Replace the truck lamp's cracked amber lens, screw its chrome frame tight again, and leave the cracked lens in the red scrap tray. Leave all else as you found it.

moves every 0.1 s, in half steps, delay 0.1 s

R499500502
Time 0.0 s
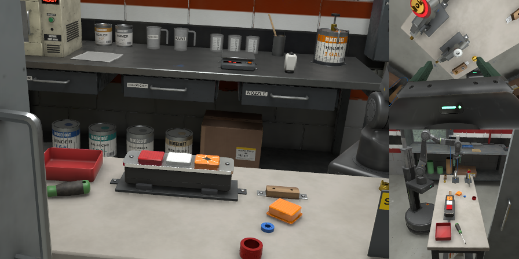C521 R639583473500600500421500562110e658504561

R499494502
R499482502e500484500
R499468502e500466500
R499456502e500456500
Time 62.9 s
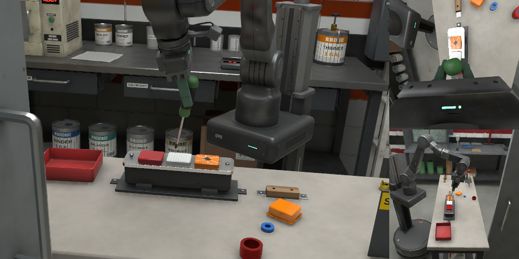C521 R503579491523594526486530405032e536491549

R517518461519594538500
R505516466517594539500
R498514474513594538500
R489510482511594537500
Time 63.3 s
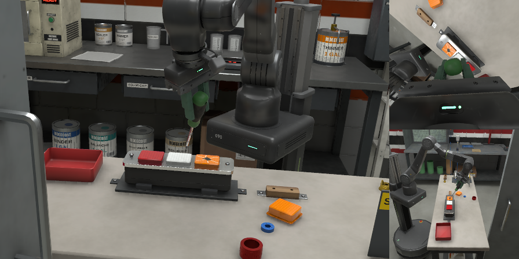C521 R506583481514595529422528444032e539495542

R486506491509594537500
R483504501509594537500
R482500509507594536500
R484494516505594537500
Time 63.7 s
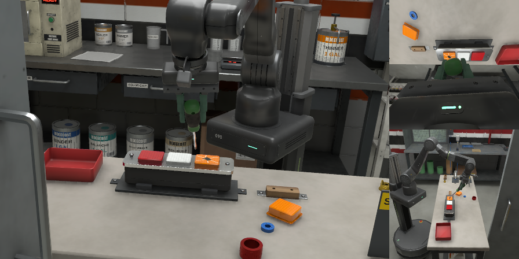C521 R504585478507596529401504512032e539497539

R490490524505596537500
R496488530505596537500
R503486537505594537500
R512482540502594539500
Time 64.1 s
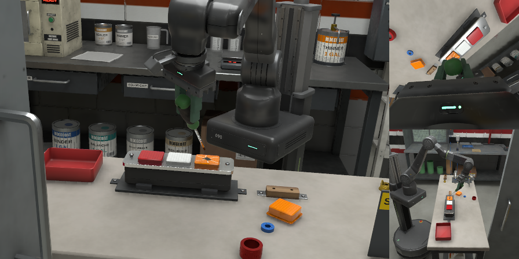C521 R501584483501596530436478574032e540494543

R524480542500594540500
R536478543499592542500
R547478545497592543500
R560480543492590546500
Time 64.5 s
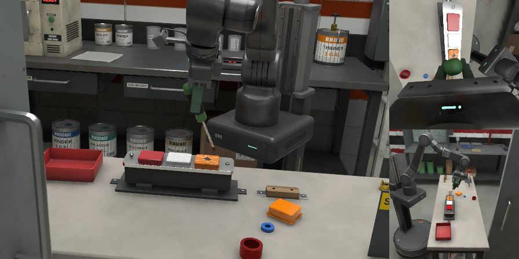C521 R506580491494595532508469595032e545489550

R571482540489588547500
R573490534488582544500
R565500527488570536500
R539510517493550523500
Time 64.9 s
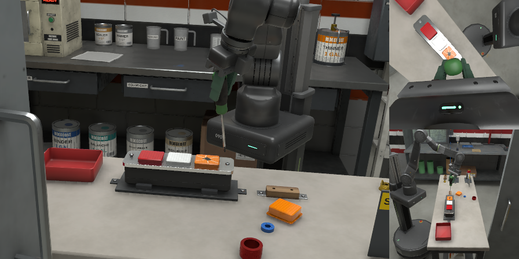C521 R521577499482593532572490569032e554483561

R517516507497532510500
R504512501499516502500
R499504502
R499498504498502499500
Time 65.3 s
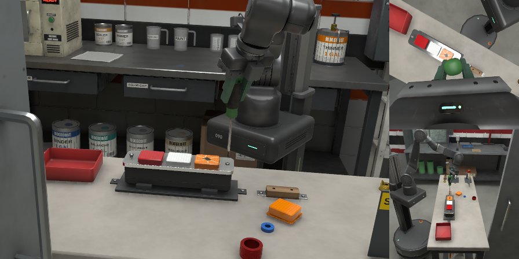C521 R526579501481592535588500548032e556483561

R499498504
hold
hold
hold
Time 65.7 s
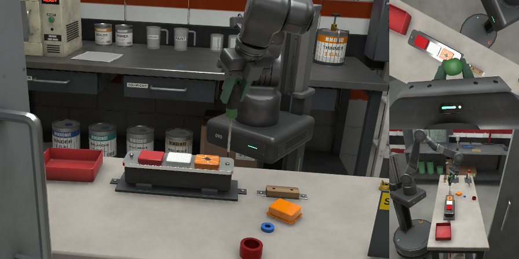C521 R526579501481592534588501547032e556483561

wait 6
R497508501
R499516502502500501500
R499516502
R499510502
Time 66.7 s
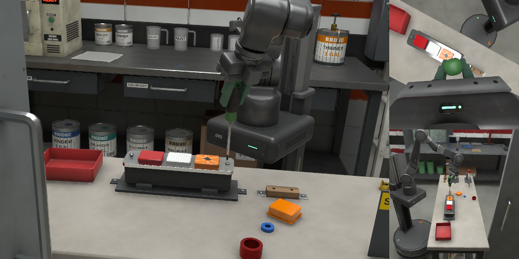C521 R526582501481592535588500547032e556483559

R499508502
R501510503
R499508504
R499506504500500500500
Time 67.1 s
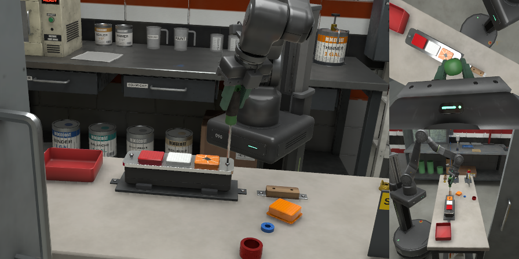C521 R526583501481592535588500547032e556484558

hold
hold
R499506502500478500500
R497506501500454500500
R497506501500432500500
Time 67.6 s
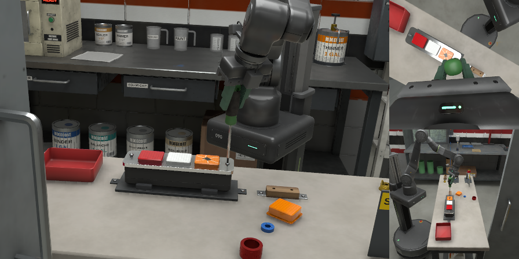C521 R526583501479592534585500553032e557483559

R497506501500414500500
R496506501500402500500
R496506501501396498500
R496506499501392498500
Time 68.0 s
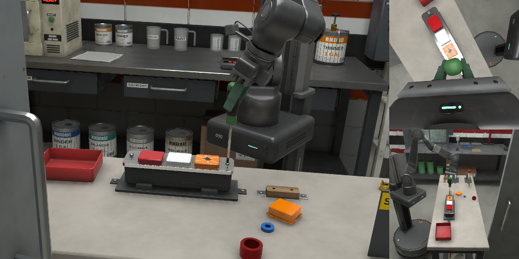C521 R526583501463592515540501592032e559480568

R498504499502390501500
R501504498502390501500
R499504497503394499500
R498504499503404499500
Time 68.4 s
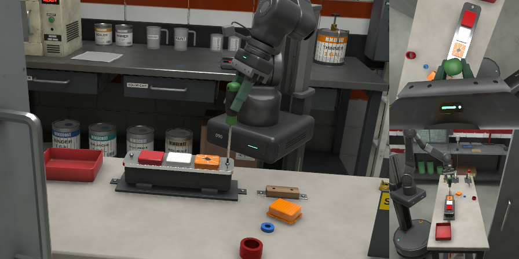C521 R526584500463592483460501592032e559476583

R500504500502414501500
R502504501504420501500
R502504501504424501500
R502504501502426501500
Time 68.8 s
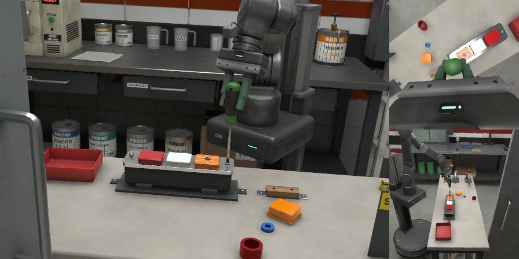C521 R526584500482592464411501546032e557475591

R501504503502426501500
R501504503501424503500
R501504503503424503500
R501504503503418503500
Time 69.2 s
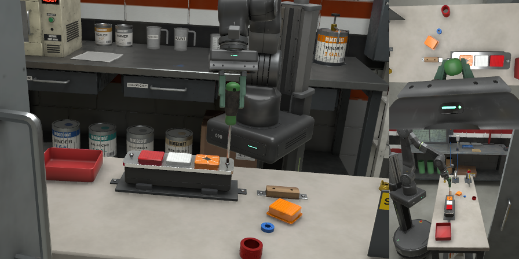C521 R527584500504591460400501492032e555475591

R501504503501408503500
R501504503501402503500
R501504503501396503500
R501504504499392502500
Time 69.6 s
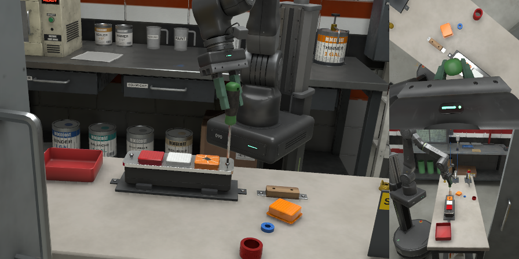C521 R527584500528592471427501431032e550476582

R500504506499392502500
R500504506499394502500
R501504504499400504500
R501504504499412502500
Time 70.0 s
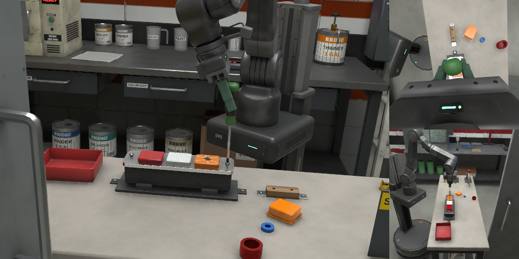C521 R527584500540591500499501400032e545481568

R499504504497430501500
R499504504497450501500
R499504504499474502500
hold
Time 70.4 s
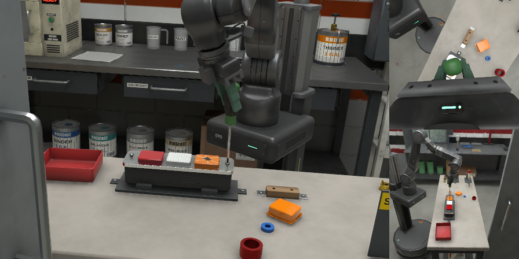C521 R527584501535592520550500414032e545484560

hold
R501496503
R501490503499504502500
R501486503499524502500
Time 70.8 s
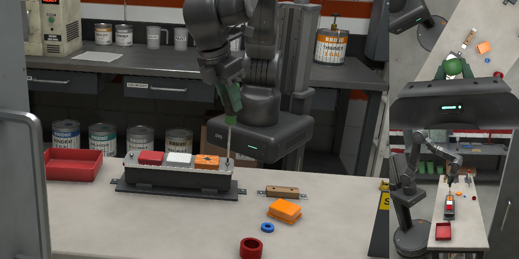C521 R527583501534592521553500415032e545484560

R501490503500546500500
R502494501500568500500
R500498500500586500500
R500496500500600500500
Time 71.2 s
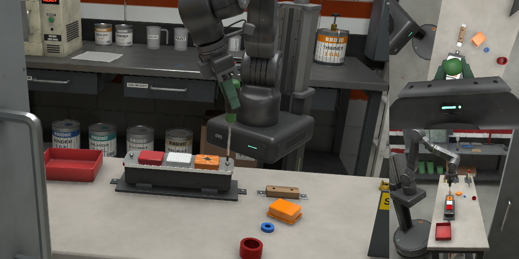C521 R527582500539592506515501401032e545482565

R500496500499608502500
R501498498499612502500
R498498499500612500500
R498498499500606500500
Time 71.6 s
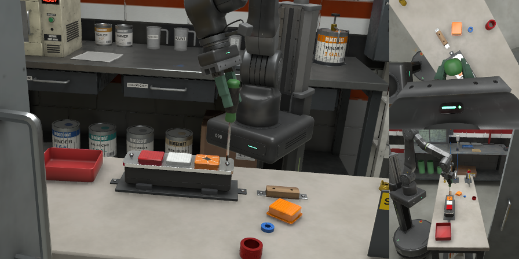C521 R527582500531592476438500422032e549477579

R498498499500600500500
R498498499500590500500
R498498499500582500500
R497498501500578500500
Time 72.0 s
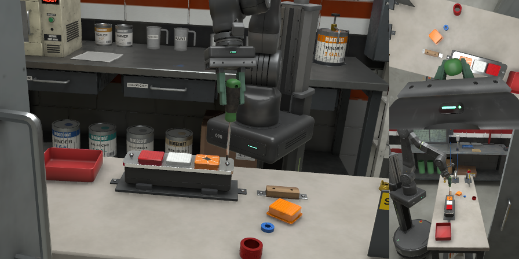C521 R527582500507592462402500482032e555475590

R497500501498578499500
R497500501498576499500
R497500501500576500500
R497498501500580500500
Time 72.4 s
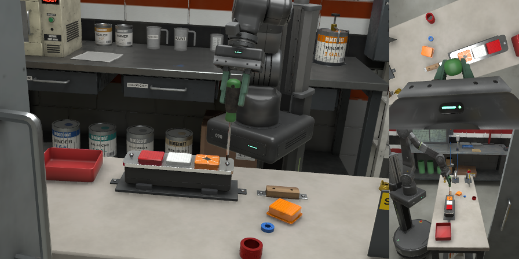C521 R526582500484592464408500539032e557474593

R497498501498584499500
R497500503498590499500
R496500505500600500500
R496500505500608500500
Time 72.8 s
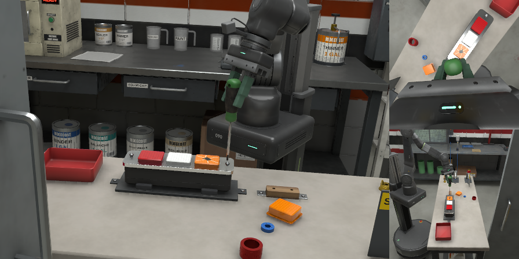C521 R526582500466592481451500587032e558475587

R499500504498612499500
R499500504498614499500
R501498504500612500500
R501498504500606500500
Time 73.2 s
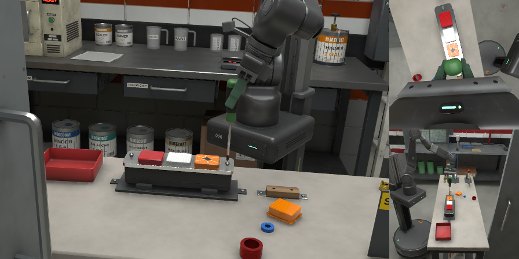C521 R526582501463592513533500594032e559479572

R501500504500592500500
R501500504500572500500
R501500504500552500500
R501502504500534500500
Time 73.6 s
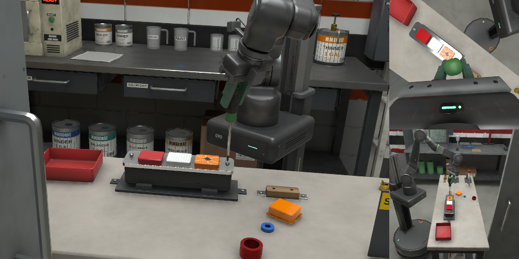C521 R526582501478592533583500556032e557483561

R501504504
R501506504
R501508503
R499508502500500500500
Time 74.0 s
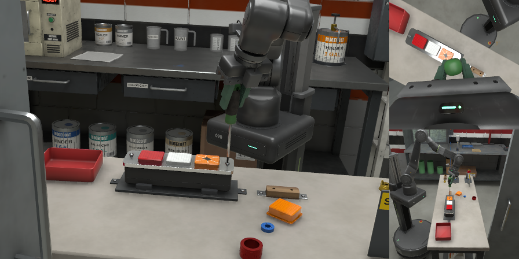C521 R526583501481592535588500547032e556484559

hold
hold
R499504502500478500500
R499506502500454500500
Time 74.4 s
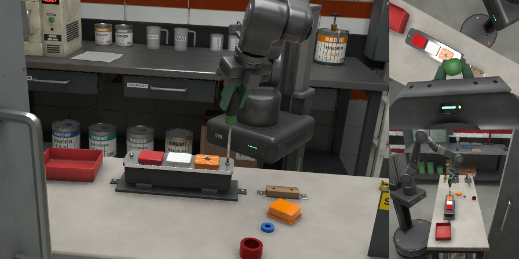C521 R526584501481592535587500549032e556484558

R499504502500432500500
R497504501500416500500
R497504501501402498500
R496504501501394498500
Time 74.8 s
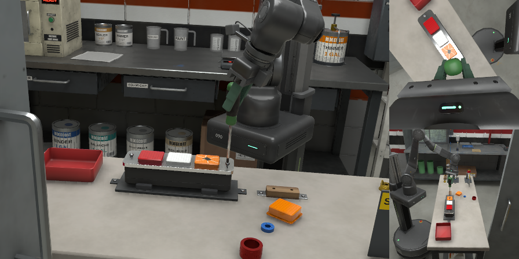C521 R526583501465592519549501587032e559481564

R498506499501390498500
R498506499503390499500
R499506497503390499500
R500506500503392499500
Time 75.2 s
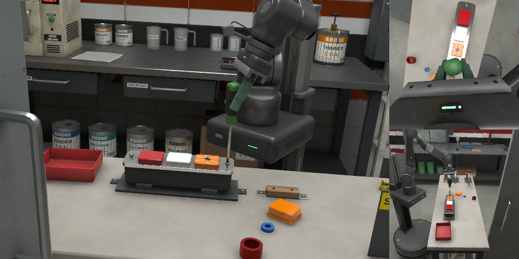C521 R526583500462592487470501595032e559477579

R500506500502402501500
R500506500502414501500
R500506500504420501500
R500506500504422501500
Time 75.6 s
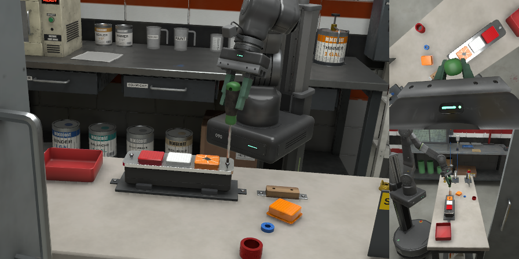C521 R526583500480592466415501553032e557475590

R501506503502426501500
R501506503501426503500
R501506503503424503500
R499506502503422503500
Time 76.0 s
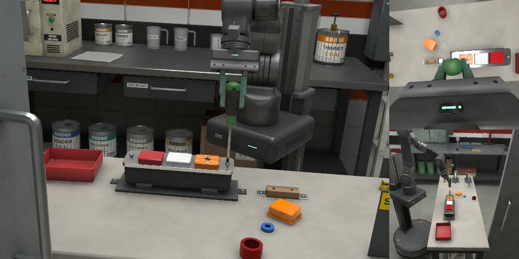C521 R527583500501592460400501499032e556475592

R499506502501416503500
R501506504501408503500
R501506503501402503500
R501506503501396504500
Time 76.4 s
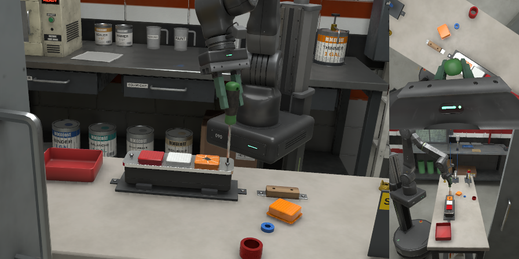C521 R527583500525592469421501439032e552476585

R501506504499392504500
R500506506499390502500
R501506504499392502500
R501506504499400502500
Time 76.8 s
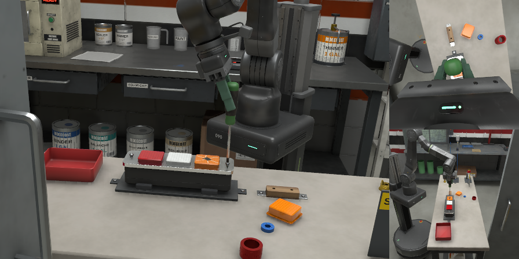C521 R527583500540592496489501401032e546479572

R500506506497412501500
R498506506497428501500
R499502504499448502500
R499494502499474502500
